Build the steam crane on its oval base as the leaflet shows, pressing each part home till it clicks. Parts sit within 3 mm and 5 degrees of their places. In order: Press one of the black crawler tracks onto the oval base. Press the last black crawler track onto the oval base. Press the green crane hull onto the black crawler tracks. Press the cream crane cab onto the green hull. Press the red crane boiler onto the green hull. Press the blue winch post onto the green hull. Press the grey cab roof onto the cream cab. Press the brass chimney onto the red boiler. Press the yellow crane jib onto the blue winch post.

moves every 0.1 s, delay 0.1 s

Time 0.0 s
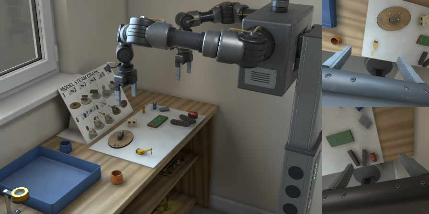C525 R530701787500600500549500587110e587619798 L464690683500600500549500587110e485599629

hold
B500500504
B500500513
B500500527
R499499498 L499500498 B500500541
R498499497 L499500496 B500500554
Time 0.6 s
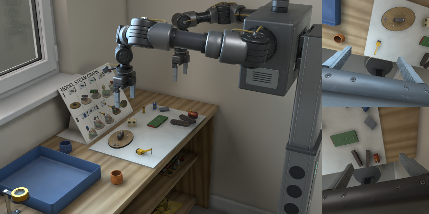C525 R526701784500600500546500589110e582619796 L463689677500600500546500589110e486599625

B500500563
B500500570
R500500499 B500500575
L501500500 B500500577
B500500577
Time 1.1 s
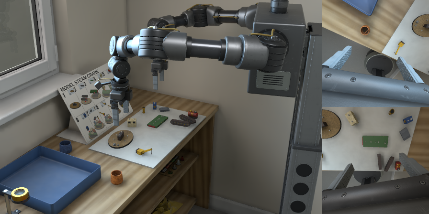C525 R495701753500600500521500598110e550619783 L462689634500600500521500598110e496599593

B500500575
B500500569
B500500560
B500500550
L500499502 B500500538
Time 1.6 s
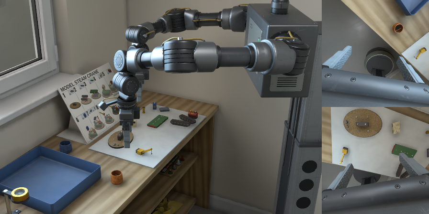C525 R475701718500600500496500600110e520619759 L473690594500600500496500600110e516599562

R500500502 B500500525
R500500503
R501500503 L500500503 B508500502
B522500499
R498501501 B537500500
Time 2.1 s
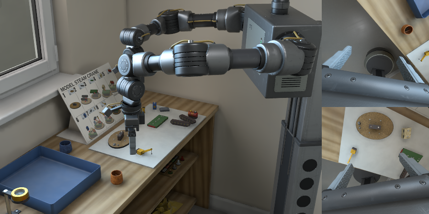C525 R470700709500600500490500600110e511619751 L475689586499600500490500600110e523599554

B546500500
B549500500
B546500500
B535500500
L505496501 B518500500
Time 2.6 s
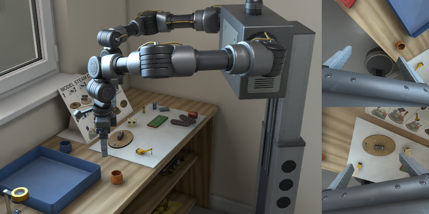C525 R447701707501600500490500600110e489619749 L452691584501600500490500600110e501599552

hold
hold
hold
hold
hold
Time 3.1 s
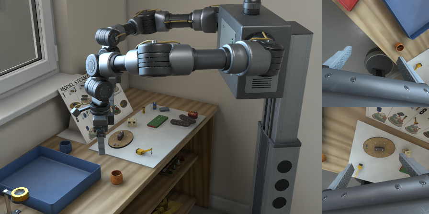C525 R445700707500600500490500600110e484619749 L450689583500600500490500600110e497599551

hold
hold
hold
hold
hold
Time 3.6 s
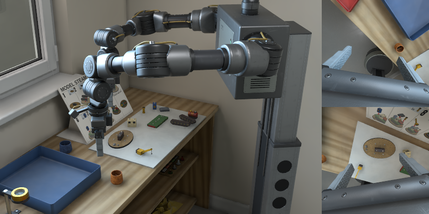C525 R443701707500600500490500600110e484619748 L449690583500600500490500600110e496599552

R510501507500491500460e504494512
R522503515500481500460e509487525
R536507524500471500460e515482536
R545512528500465500460e518488538
R547515529500461499460
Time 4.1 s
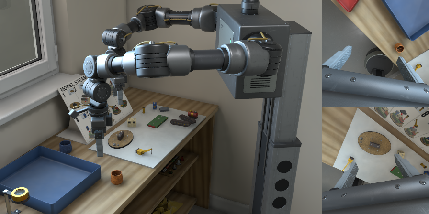C525 R453702713500600501463499593082e487615756 L449690583500600500490500600110e496599552

R545517527500458499465
R541518526499458499500
R540518525499459499500
R539518525500459500500
R539518524500458500500e523504526
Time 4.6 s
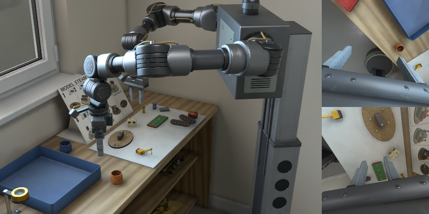C525 R474711726500600500412500548040e498616774 L449690583500600500490500600110e497599552

R538519523500458500500
R538519524500458500500
R538521524500458500500
R538522524500458500500
R538523524500458500500
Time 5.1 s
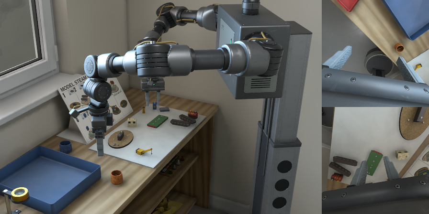C525 R493720738500600500402500479040e510620786 L449690583500600500490500600110e497599552

R538525524500458500500
R538528524500458500500e527507517
R538531523500459500500e527509515
R533533521500462500500e523512511
R528534517500467500500e518514507
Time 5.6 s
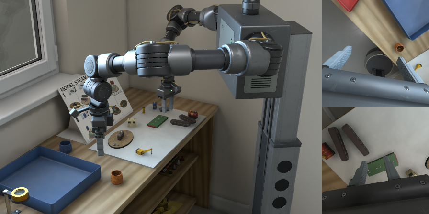C525 R511734749500600500438500421040e524624795 L449690583500600500490500600110e497599552

R517529511500476500500e509513502
R508521505500486500500e502509499
R501511501e499506498
Re500502500
R500500500
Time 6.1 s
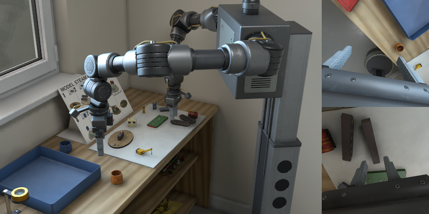C525 R517745753500600500464501407040e528630796 L449690583500600500490500600110e497599551

hold
hold
R500511499
R499521499499499500500
R500521500
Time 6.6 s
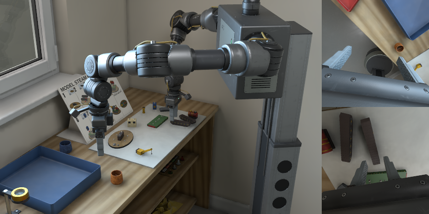C525 R517746753500600500464500407040e528631796 L449689583500600500490500600110e497599552

R500513500
R500506500
hold
hold
R500500500500500501460
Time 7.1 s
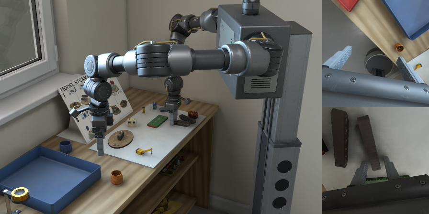C525 R517752753500600500465500406040e527635794 L449690583500600500490500600110e497599552

hold
hold
hold
hold
hold
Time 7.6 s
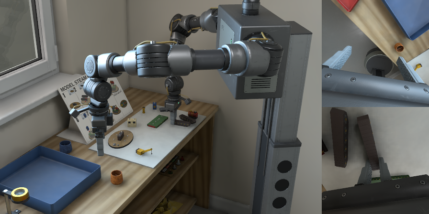C525 R517753753499600500465499406018e527635794 L449690583500600500490500600110e497599552

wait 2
R494490496500505500500
R487481491500511500500
R473477483500520500500e481491491
R464481477500526499500
R455485473500532499500
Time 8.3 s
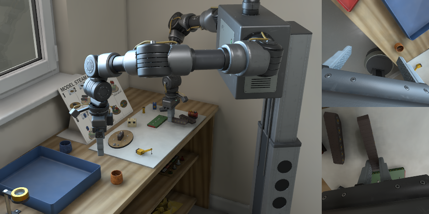C525 R514748751499600499456499410018e525632793 L449690584500600500490500600110e497599552

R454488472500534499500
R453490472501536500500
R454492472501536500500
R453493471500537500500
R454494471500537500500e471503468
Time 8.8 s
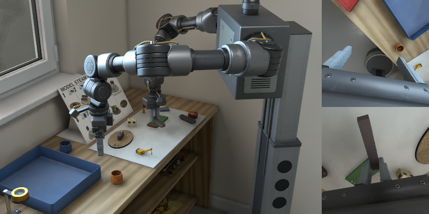C525 R490741737500600500412500452018e509633781 L449690583500600500490500600110e497599552

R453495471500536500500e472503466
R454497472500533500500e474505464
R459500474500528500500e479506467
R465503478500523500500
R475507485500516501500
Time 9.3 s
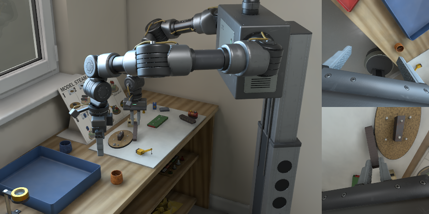C525 R468740723500600500400500507018e496635765 L449690583500600500490500600110e497599552

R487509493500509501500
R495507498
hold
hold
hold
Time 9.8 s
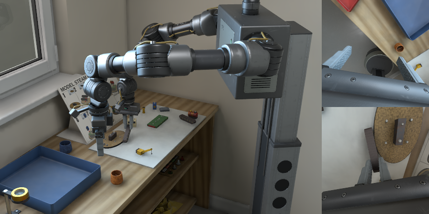C525 R462742719500600500402500522017e493638758 L449690583500600500490500600110e497599552

R498494499497502502500
R496488498493504503500
R492486496488506505500
R488489495485507506500
R486493493482508507500
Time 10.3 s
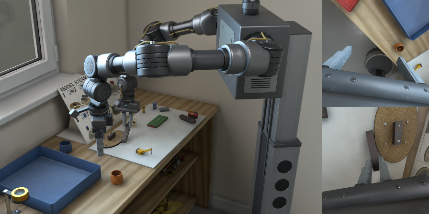C525 R460739718496600492404499526017e496637764 L449690583500600500490500600110e497599552

R485495493482508506500
R486498493483507506500
R487501494485506505500
R492505497489504503500
R495507498494503502500
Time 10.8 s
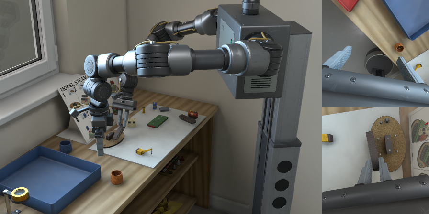C525 R454737715485594468407498537017e504640773 L449690583500600500490500600110e497599551

hold
R500502499
R501500500
hold
hold
R499495500496500501500
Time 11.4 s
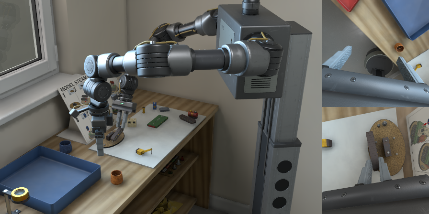C525 R452739715482591462409499541017e506642773 L449690583500600500490500600110e497599552

R497490500492501503500
R496490502489502505500
R495494503488502505500
R497500503491502504500
R497503501495501503500
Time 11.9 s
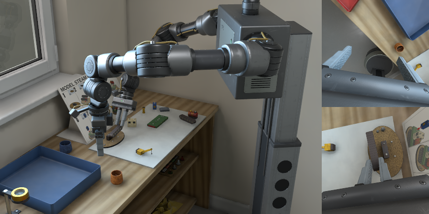C525 R451737715477584451410500543017e510643778 L449690583500600500490500600110e497599552

R499504500
R499502500499500501500
hold
R501500500
hold
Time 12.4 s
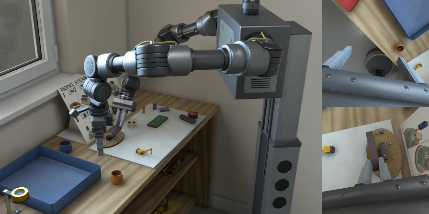C525 R450738716474581448410499543017e512645779 L449690583500600500490500600110e497599552

R501505500
R500513500500501499500
R500518499
R499516499
R500512500
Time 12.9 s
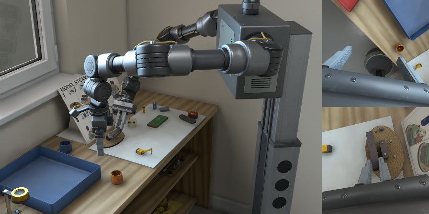C525 R450741716474581448410500544017e512647777 L449690583500600500490500600110e497599552

R500508501
R501505500
hold
hold
hold
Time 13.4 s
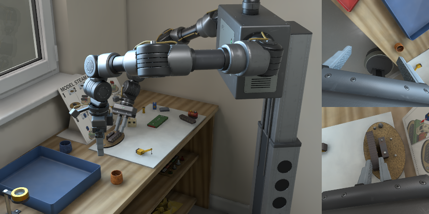C525 R450745716474581448410500544017e512650775 L449690583500600500490500600110e497599552

R501506500501500499500e496500496
R501510500502500499500
R501512500
R500514500502500499500
R500514500502500498500
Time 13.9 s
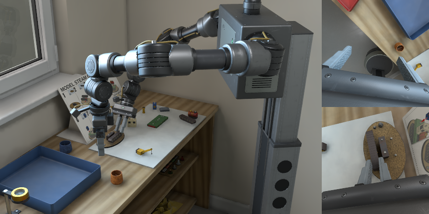C525 R450746716473581448410499544017e511649774 L450689583500600500490500600110e496599552

R501513500
R501507500501500499500
R501502500500500500500
R501499500499500500500
R500496500
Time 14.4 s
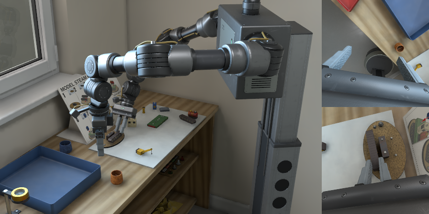C525 R450746715474582449410499544017e511649774 L449690583500600500490500600110e497599552

R500496500
hold
hold
hold
hold
R500497500
